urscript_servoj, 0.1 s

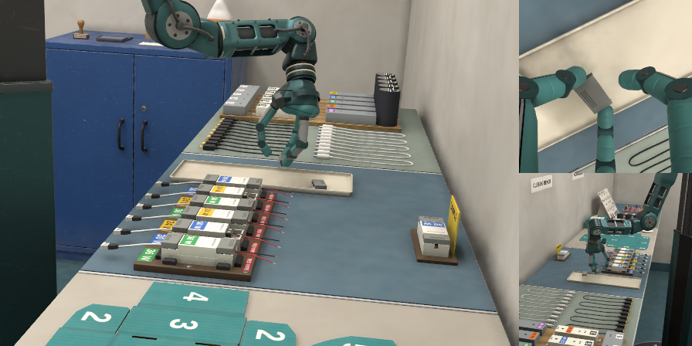R joints 7 13 79 -34 -97 -106, 403 -89 62, -22 13 -97, 0 99 13, 40, tips 0 -31 153, 21 12 151, -27 15 152. Torso joints 828. Base. Camera -401 -1351 462, 49 82 -28, 86 -50 5
servoj([0.1289, 0.2324, 1.3815, -0.5962, -1.7009, -1.8440])
rq_move(186)
set_thumb([0.000, -0.031, 0.153])
set_index([0.021, 0.012, 0.151])
set_middle([-0.027, 0.015, 0.152])
set_torso([0.828])
set_base([0.000, 0.000, 0.0000])

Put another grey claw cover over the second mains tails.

servoj([0.2548, 0.1370, 1.5574, -0.5989, -1.7210, -1.9678])
rq_move(211)
set_thumb([0.000, -0.024, 0.151])
set_index([0.021, 0.011, 0.151])
set_middle([-0.020, 0.011, 0.150])
set_base([0.000, 0.000, -0.0001])
